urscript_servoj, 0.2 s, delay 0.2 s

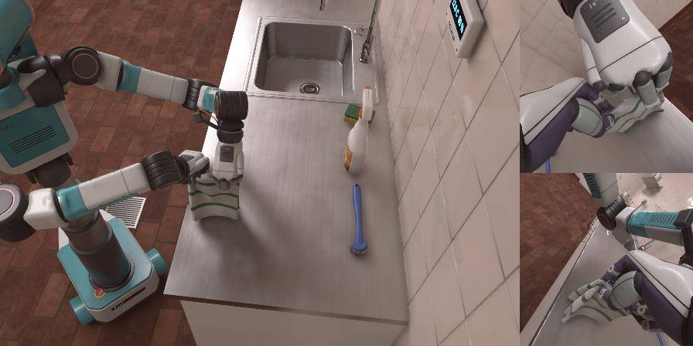R joints 87 -8 -85 67 115 -64 -59, 405 286 145, 2 13 -99, -58 81 9, 0, tips 16 43 119, 24 57 122, 6 56 122, -8 28 65, -17 30 56. L joints 32 53 -3 107 76 -99 -21, 465 345 145, -9 9 -99, -70 70 12, 0, tips 16 -43 120, 24 -57 122, 6 -58 122, -8 -28 65, -17 -31 56. Torso joints 450. Camera 1073 -14 1052, -49 39 -78, 62 78 0
servoj([1.5218, -0.1481, -1.4792, 1.1766, 2.0019, -1.1125, -1.0221]) # right
rq_move(255) # right
set_thumb([0.016, 0.043, 0.119]) # right
set_index([0.024, 0.057, 0.122]) # right
set_middle([0.006, 0.056, 0.122]) # right
set_ring([-0.008, 0.028, 0.065]) # right
set_little([-0.017, 0.030, 0.056]) # right
servoj([0.5573, 0.9243, -0.0455, 1.8606, 1.3224, -1.7295, -0.3724]) # left
rq_move(255) # left
set_thumb([0.016, -0.043, 0.120]) # left
set_index([0.024, -0.057, 0.122]) # left
set_middle([0.006, -0.058, 0.122]) # left
set_ring([-0.008, -0.028, 0.065]) # left
set_little([-0.017, -0.031, 0.056]) # left
set_torso([0.450])

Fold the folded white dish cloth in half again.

servoj([1.5763, -0.1419, -1.4926, 1.2195, 2.0394, -1.0515, -0.9789]) # right
set_thumb([0.017, 0.051, 0.116]) # right
set_index([0.023, 0.052, 0.120]) # right
set_middle([0.006, 0.052, 0.120]) # right
set_ring([-0.008, 0.029, 0.064]) # right
set_little([-0.016, 0.030, 0.057]) # right
servoj([0.6378, 1.0199, -0.1262, 1.8478, 1.4094, -1.7304, -0.3390]) # left
set_thumb([0.016, -0.053, 0.116]) # left
set_index([0.023, -0.050, 0.120]) # left
set_middle([0.006, -0.052, 0.119]) # left
set_ring([-0.008, -0.028, 0.064]) # left
set_little([-0.016, -0.031, 0.058]) # left
